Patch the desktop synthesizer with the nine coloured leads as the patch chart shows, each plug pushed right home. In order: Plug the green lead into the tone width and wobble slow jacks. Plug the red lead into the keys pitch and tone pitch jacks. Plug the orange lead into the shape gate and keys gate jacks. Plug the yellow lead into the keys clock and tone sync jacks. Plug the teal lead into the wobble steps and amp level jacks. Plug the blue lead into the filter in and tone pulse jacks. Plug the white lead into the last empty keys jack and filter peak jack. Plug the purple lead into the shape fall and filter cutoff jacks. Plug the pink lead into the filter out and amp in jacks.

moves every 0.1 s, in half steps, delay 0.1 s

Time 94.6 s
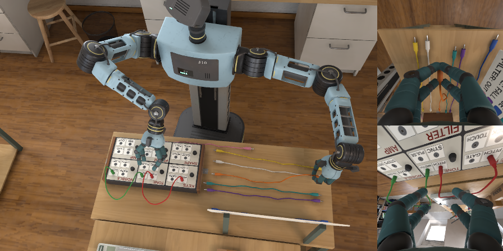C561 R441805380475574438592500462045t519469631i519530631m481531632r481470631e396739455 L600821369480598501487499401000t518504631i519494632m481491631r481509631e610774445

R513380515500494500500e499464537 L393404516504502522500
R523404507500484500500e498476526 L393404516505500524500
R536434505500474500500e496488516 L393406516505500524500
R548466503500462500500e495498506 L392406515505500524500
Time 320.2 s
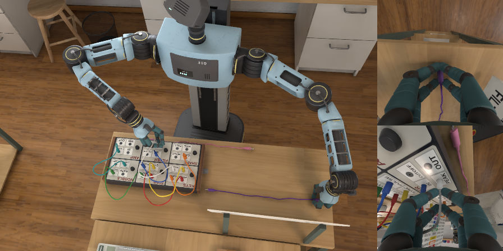C561 R446823408551581469554498584002t518491630i519509631m481506631r481494631e365771479 L604842352487599501491500400000t519503631i519494631m481491631r481512631e598772425

R496494504500500500500t501487501i500512500m500514500r500486500 L501462501499500501500
R489474509t501479501i500521500m500524500r500476500 L493438505497498503500t500495498i500509496m500508497r500492497
R481450515t500479500i500522500m500523500r500478500 L479420511497496506500t500494497
R470420524t500489500i500514500r500485500 L454406518498492509500t500493497i500511495m500509496r500491496
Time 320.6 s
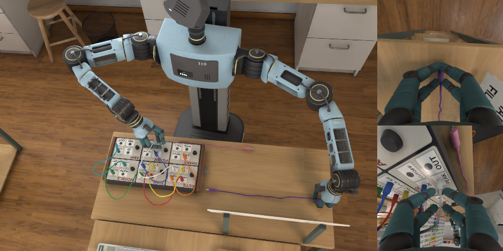C561 R445822408551581470554498584030t519476631i519522631m481521632r481479631e365771482 L604836352487599500492499400000t519504631i519493631m481492631r481511631e600770428

R462398527e492476547 L432400522498490514500t500492496i500513494m500510495r500490496
R460380526 L412398523498488517500t500491495i500514493m500511494r500488495
R467370521500500500500 L405396521498486520500m500512494
R483370509 L401396523498486520500
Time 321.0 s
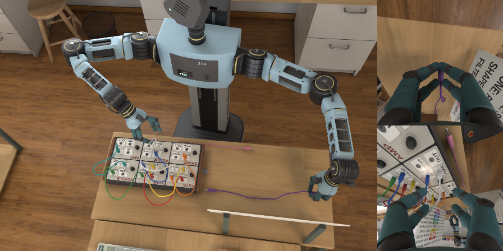C561 R439805412550581469554498584046t519469631i519531631m481531631r481469631e364767489 L593820355480598497498497400000t519504631i519493631m481492630r481511631e603768433

R505376494 L402396524500486521500t500491496
R537404471499498499500e519454444 L402396524500486521500
R566436449498496496500e530450419 L402396524500486521500
R590468428497494494500 L401396523500486521500
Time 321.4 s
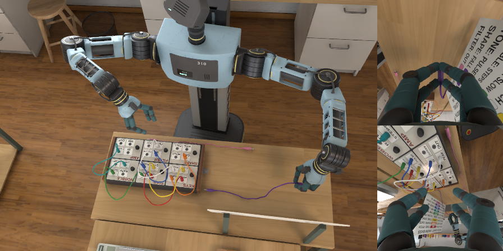C561 R441787410551581469554498584046t519469631i519531631m481531631r481469631e366760482 L577803358470595494507496400000t519504631i519493631m481492630r481511631e605766436

R604486416494494495500 L401396523500486521500
R612496410494496495500 L401396523498486520500
R613498408494496495500e574472389 L399396525497486521500
R615498407493496493500 L399396527497486521500
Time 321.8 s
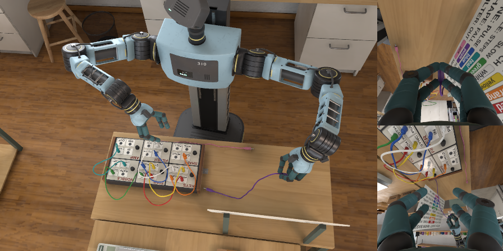C561 R455784398553579470551498586046t519469631i519531631m481531631r481469631e373756468 L563788360462592490515495401000t519504631i519493631m481492630r481511631e604764435

R613500408493496493500 L401396526498486523500e484462491
R612508410493496493500 L401394526498486523500
R608520411494496495500 L399394525500486521500
R597536420494496495500e590514428 L398394526497486521500
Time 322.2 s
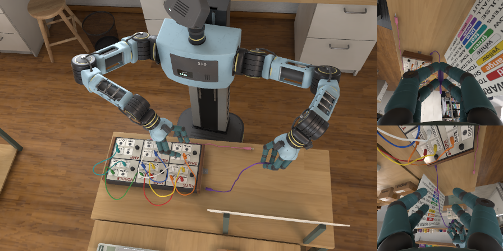C561 R474784383556577470548499587046t519469631i519531631m481531631r481469631e387753451 L547772364453587485523496403000t519504631i519493631m481492630r481511631e602758434

R583550432494498495500e578522441 L398394526497486521500
R563554449 L398394526497488521500
R546548464494500497500 L401394526498488520500
R526532480 L411390524497488519500
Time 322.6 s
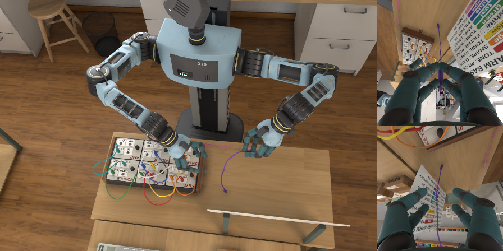C561 R489791371559575470546499589046t519469631i519531631m481531631r481469631e401756440 L530754367445581479532497405000t519504631i519493631m481492630r481511631e598751432

L426386519496490516500
L446380515498492511500
L465378512499496507500e439434493
R499500501 L479384508
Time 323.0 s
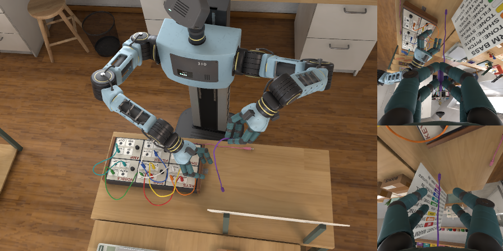C561 R492795368559575469546500589046t519469631i519531631m481531631r481469631e404758438 L518736370440576475537499407000t519504631i519493631m481492630r481511631e590742429

L490396505
L496418504
L499438504499498501500
R500498503 L499462504
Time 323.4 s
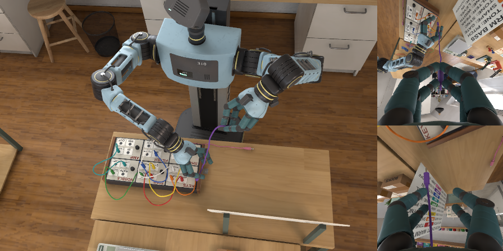C561 R492795368559574469546500589046t519469631i519531631m481531631r481469631e404758438 L515719370439575475538500407000t519504631i519493631m481492630r481511631e580732429

hold
hold
hold
hold
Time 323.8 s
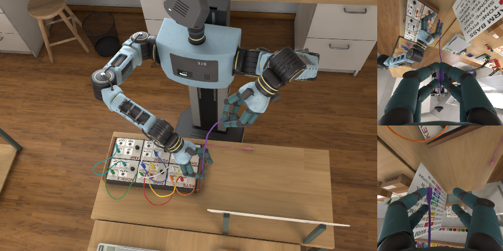C561 R492795368559574469546500589046t519469631i519531631m481531631r481469631e404758438 L515714371438574474539500408000t519504631i519493631m481492630r481511631e577729429

hold
hold
hold
hold
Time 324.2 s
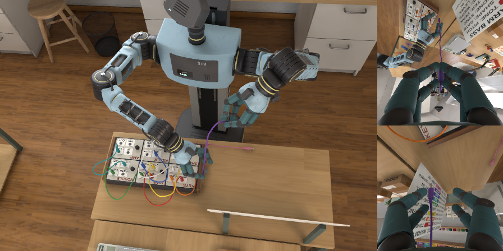C561 R492795368559574469546500589046t519469631i519531631m481531631r481469631e404758438 L515714371438574474539500408000t519504631i519493631m481492630r481511631e577730429

hold
hold
hold
hold
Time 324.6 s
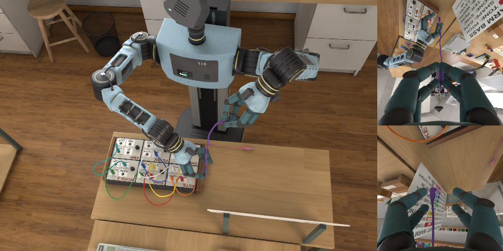C561 R492795368559574469546500589046t519469631i519531631m481531631r481469631e404758438 L515714371438574474539500408000t519504631i519493631m481492630r481511631e577730429

hold
hold
hold
hold
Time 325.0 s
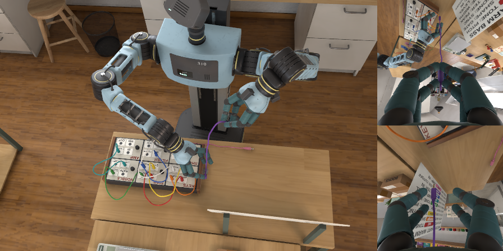C561 R492795368559574469546500589046t519469631i519531631m481531631r481469631e404758438 L515714371438574474539500408000t519504631i519493631m481492630r481511631e577730429

hold
hold
hold
hold
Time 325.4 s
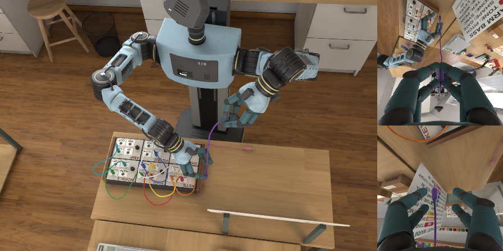C561 R492795368559574469546500589046t519469631i519531631m481531631r481469631e404758438 L515714371438574474539500408000t519504631i519493631m481492630r481511631e577730429

hold
hold
hold
hold
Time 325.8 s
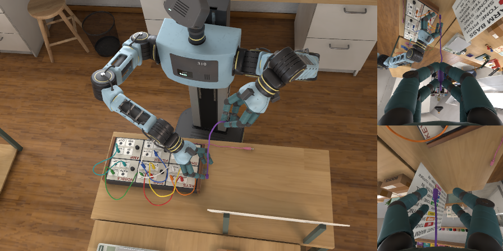C561 R492795368559574469546500589046t519469631i519531631m481531631r481469631e404758438 L515714371438574474539500408000t519504631i519493631m481492630r481511631e577730429

hold
hold
hold
hold
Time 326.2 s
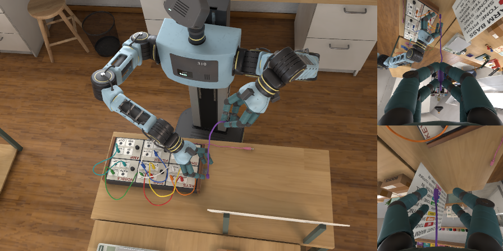C561 R492795368559574469546500589046t519469631i519531631m481531631r481469631e404758438 L515714371438574474539500408000t519504631i519493631m481492630r481511631e577730429

hold
hold
hold
R509494487t500505500i500495500m500495500r500505500
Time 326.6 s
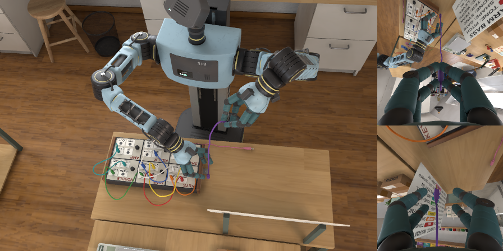C561 R492795368559574469546500589046t519469631i519531631m481531631r481469631e404758438 L515714371438574474539500408000t519504631i519493631m481492630r481511631e577730429

R523490472t500504500i500498500m500497500r500502500
R535486467t500505499i500493499m500493499r500507499
R540488471501500499500t500505500i500496500m500496500r500505500
R529490483t500505500i500495500m500495500r500505500
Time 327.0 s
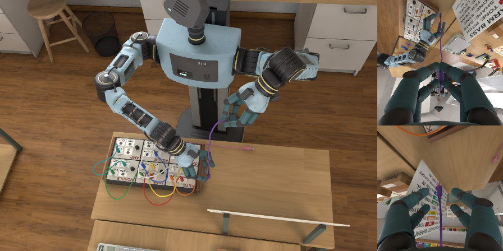C561 R495794364559575469546500589039t519473631i519528631m481528631r481472631e409759436 L515714371439574474539500408000t519504631i519493631m481492630r481511631e577730429

R515494492499500499500t500504500i500496500m500496500r500504500
Rt500504500i500496500m500495500r500504500
Rt500502500i500498500m500498500
Rt500505498i500493498m500493498r500507498
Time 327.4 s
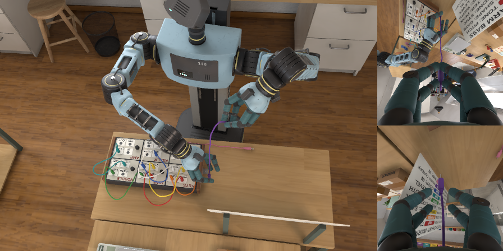C561 R499793361560574469546500589028t519478631i519523631m481523631r481478631e414759434 L515714371438574474539500408000t519504631i519493631m481492630r481511631e577730429

Rt500501500i500498500m500498500r500502500
Rt500504499i500494498m500493498r500506498
R499498504t500500501i500500501m500499500r500501500
Rt500498501i500501501m500502501r500498501
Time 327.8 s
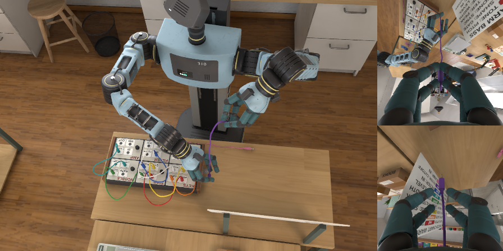C561 R499793361560574469546500589021t519482630i519519630m481518630r481482630e414759434 L515714370438574474539500408000t519504631i519493631m481492630r481511631e577730429

R502500504t500503501i500498502m500498502r500502502
R509502505i500497501m500498501
R512502505t500505500i500496500m500496500r500504500
Rt500505500i500494500m500495500r500506500
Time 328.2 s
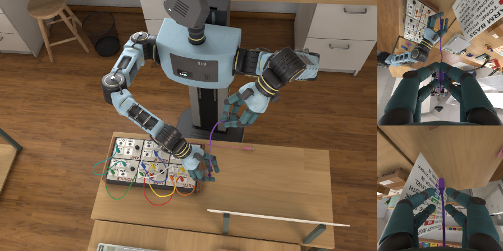C561 R500793362560574469546500589017t519484631i519517631m481517631r481484631e414759434 L515714371438574474539500408000t519504631i519493631m481492630r481511631e577730429

Rt500505500m500495500r500506500
Rt500505500i500495500m500495500r500505500
Rt500505500i500495500m500495500r500506500
Rt500506500i500494500m500495500r500506500
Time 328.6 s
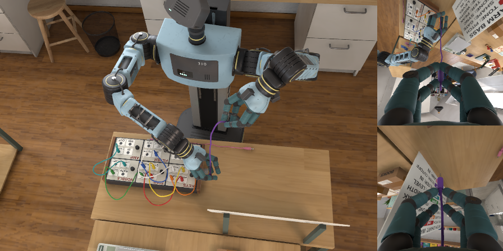C561 R501793362560574469546500589006t519490631i519512631m481511631r481490631e415759434 L515714371438574474539500408000t519504631i519493631m481492630r481511631e577730429

Rt500500499i500499500m500495500
Rt500503499i500496499m500499500r500502500
Rt500507497i500490496m500494497r500507497
Rt500510496i500485494m500489495r500512494
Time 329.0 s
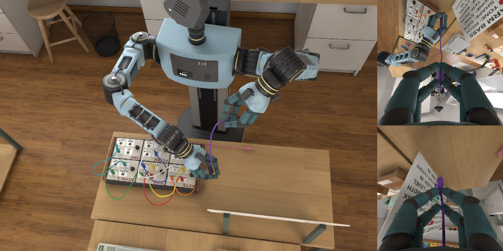C561 R501793362560574469546500589004t519491632i519511632m481508632r481494632e415759434 L515714371438574474539500408000t519504631i519493631m481492630r481511631e577730429

Rt500511495i500483492m500487493r500514492
Rm500487494r500513493
R496498504
R479496514 L502500510
R456492525e457492515 L509506517500502500500
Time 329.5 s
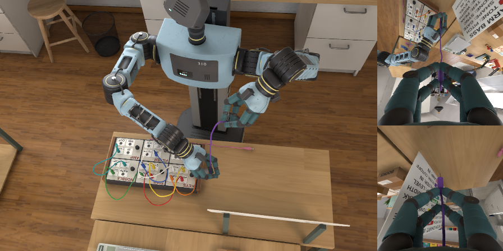C561 R501793362560574469546500589001t519493631i519510632m481507631r481495631e415759434 L515714371438574474539500408000t519504631i519493631m481492630r481511631e577730429

R430482539500498500500e432486527 L514520526500504500500
R410470548e417486538 L517536532500508500500
R402454554500496500500e412486547 L516560536500512500500
R399438557503494500500e416488551 L515582538500516500500
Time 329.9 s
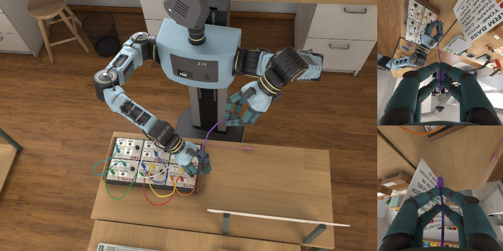C561 R492791366560574469546500589001t519493631i519510632m481507631r481495631e405757438 L517717373438574475537500407000t519504631i519493631m481492630r481511631e581732430

R402424557503492500500e429482552 L507604536500518500500
R409412555503492500500 L500618535500520500500i500514493
R419406553503490500500 L492626536501522499500
R429402552503490500500 L483630536501524499500
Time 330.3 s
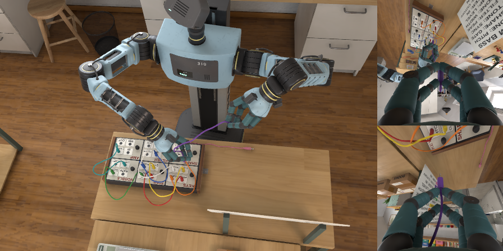C561 R476780375561574471543500590001t519493631i519510632m481507631r481495631e392754447 L519732379436574480529499404000t519504631i519493631m481492630r481511631e593743432

R440404548503490500500 L475632534501524499500e537560510
R447404546503492500500 L468630533501524499500e530550511
R455406543503492500500 L461628534503522500500
R459406542503492500500e498468520 L455626535501522501500
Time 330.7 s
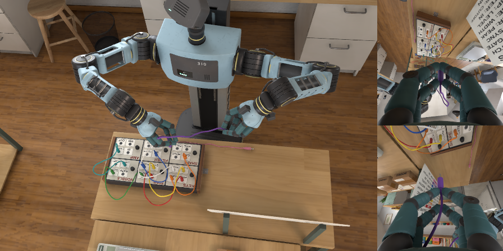C561 R465764383562574474539499592001t519493631i519510632m481507631r481495631e386751453 L515754384434574488516499401000t519504631i519493631m481492630r481511631e600754434

R466408540503492500500e505468515 L446624535500522500500
R469410540503492500500e508466515 L441620535500522500500
R475414539500492500500 L432614536500520500500
R478418539500492500500 L425608538500520500500
